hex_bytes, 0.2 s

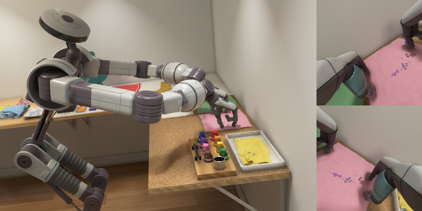R 282 734 1581, 0 100 0, 100 0 3, 24, tips 21 27 153, 22 89 155, 9 54 93. L 278 736 1786, 0 100 -1, -100 0 -2, 25, tips 21 -26 153, 22 -89 155, 8 -54 93. Base. Camera 759, -4 34 94, 99 13 0

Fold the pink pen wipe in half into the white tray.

8077FC82B800800800CAF8008008008008008008008008007FE80181F800800800C9D800800800800800800800800800800800800
